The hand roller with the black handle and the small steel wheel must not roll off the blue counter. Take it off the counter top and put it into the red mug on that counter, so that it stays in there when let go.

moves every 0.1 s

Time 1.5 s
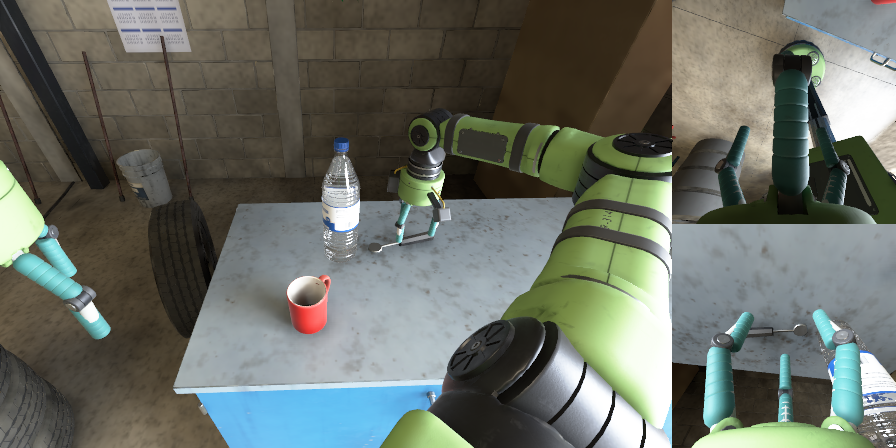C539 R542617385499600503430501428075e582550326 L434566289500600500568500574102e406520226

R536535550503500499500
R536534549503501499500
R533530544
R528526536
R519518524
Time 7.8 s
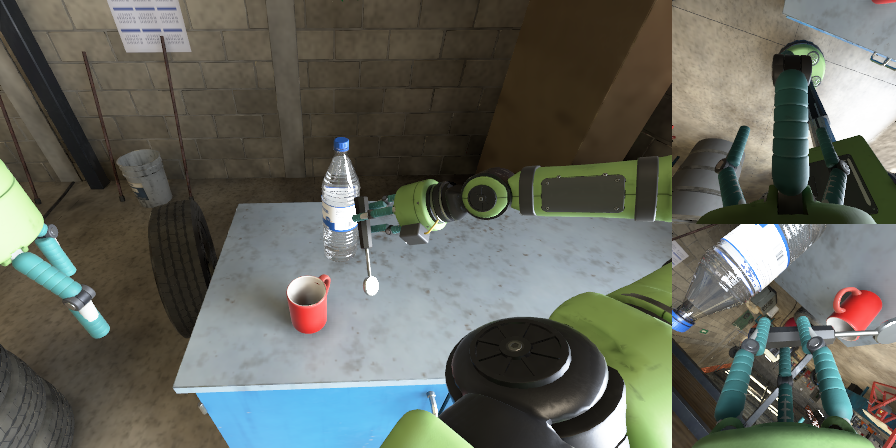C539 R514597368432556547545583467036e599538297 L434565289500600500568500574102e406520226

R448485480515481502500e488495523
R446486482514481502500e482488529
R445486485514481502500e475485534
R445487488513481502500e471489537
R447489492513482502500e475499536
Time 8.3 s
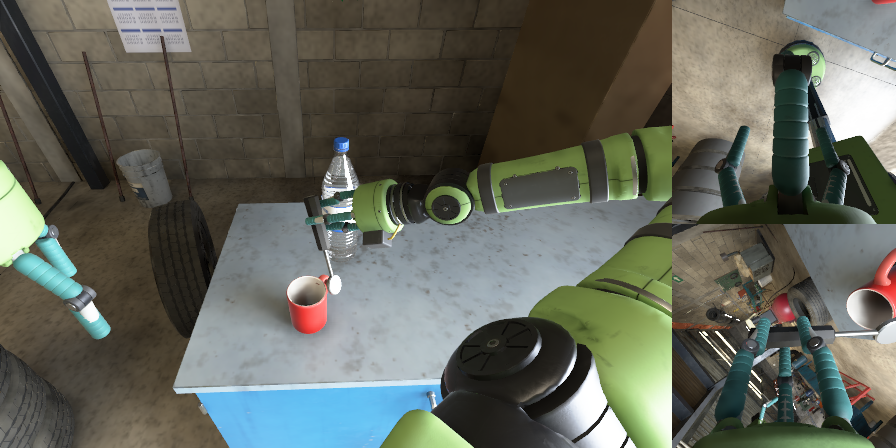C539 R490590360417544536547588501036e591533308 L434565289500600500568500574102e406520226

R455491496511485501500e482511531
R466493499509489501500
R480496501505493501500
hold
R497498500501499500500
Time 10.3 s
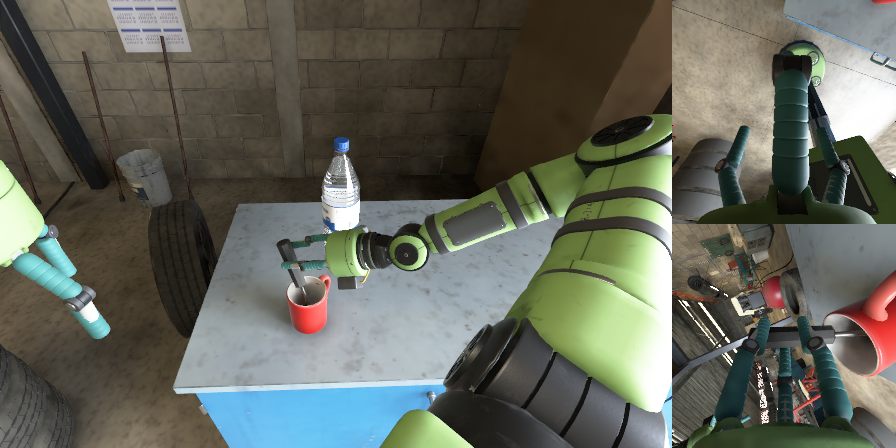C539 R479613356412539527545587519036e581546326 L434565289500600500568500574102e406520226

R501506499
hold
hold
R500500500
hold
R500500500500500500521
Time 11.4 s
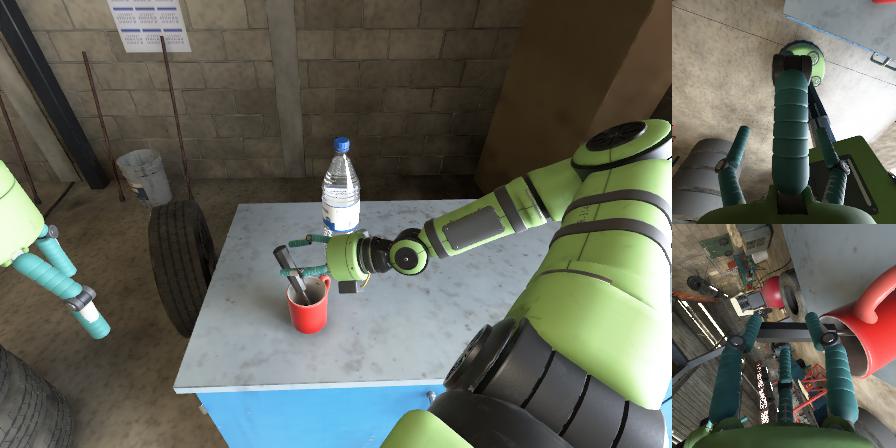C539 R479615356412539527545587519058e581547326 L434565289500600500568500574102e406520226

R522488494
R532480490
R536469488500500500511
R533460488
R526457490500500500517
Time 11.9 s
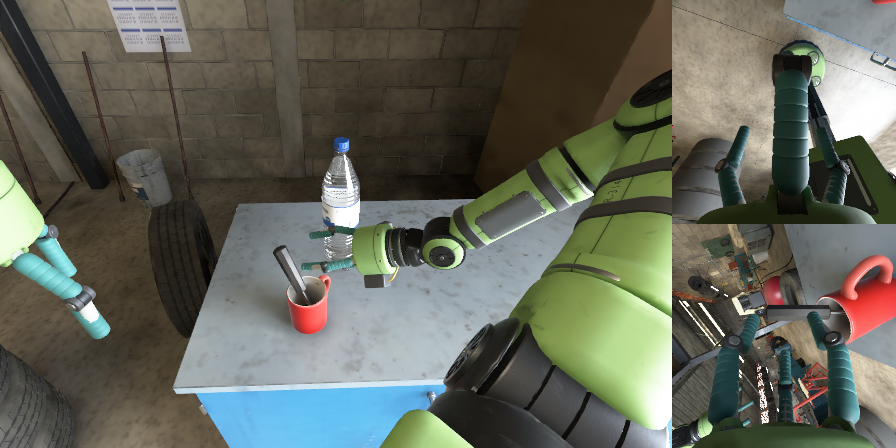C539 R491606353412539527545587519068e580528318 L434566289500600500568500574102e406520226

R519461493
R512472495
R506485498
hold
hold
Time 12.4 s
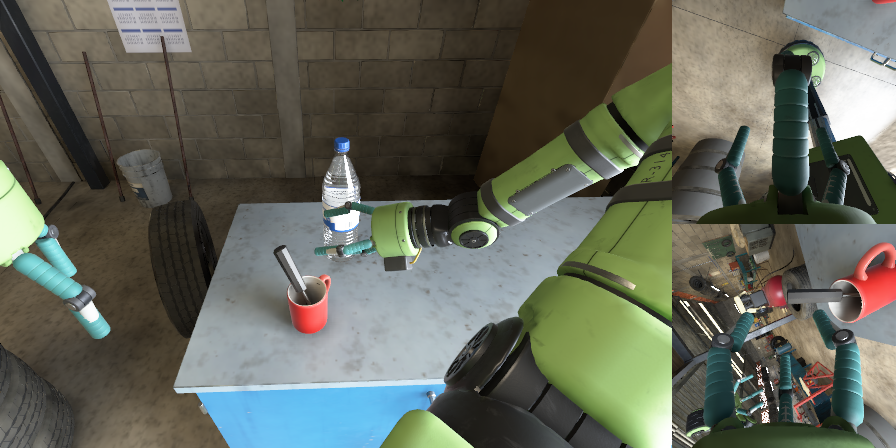C539 R497595351412540527545587519075e579515309 L434566289500600500568500574102e406520227

hold
hold
hold
hold
hold
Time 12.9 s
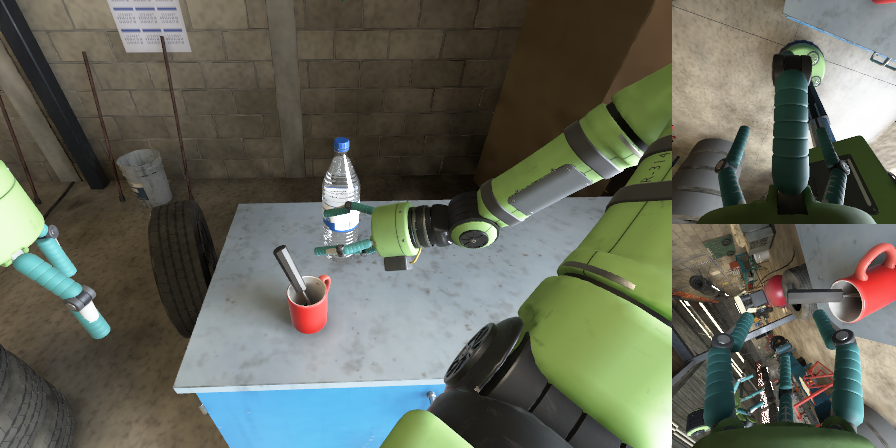C539 R497595351412539527545587519075e579515309 L434565289500600500568500574102e406520227

hold
hold
hold
hold
hold
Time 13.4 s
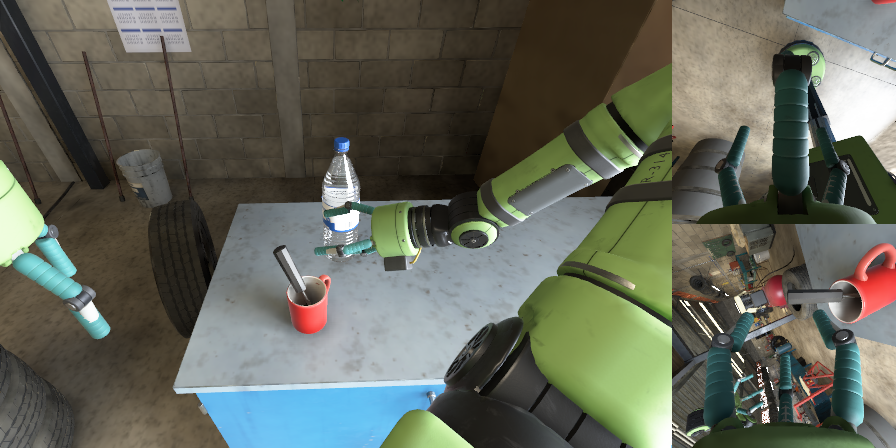C539 R497595351412539527545587519075e578515309 L434565289500600500568500574102e406520226

done
